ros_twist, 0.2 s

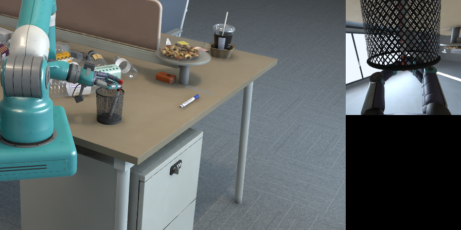R 350 291 121, 96 -8 -26, 8 100 0, 6, tips 0 -10 122, 10 10 123, -10 10 123. Camera -1 -1363 761, 28 87 -40, 96 -28 8

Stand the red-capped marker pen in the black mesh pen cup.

twist: {linear: {x: 0.000, y: 0.000, z: 0.000}, angular: {x: 0.00, y: 0.00, z: 0.00}}
gripper: {position: 0.006}
thumb: {thumb_x: 0.000, thumb_y: -0.030, thumb_z: 0.011}
index: {index_x: 0.000, index_y: 0.023, index_z: 0.007}
middle: {middle_x: 0.000, middle_y: 0.022, middle_z: 0.007}
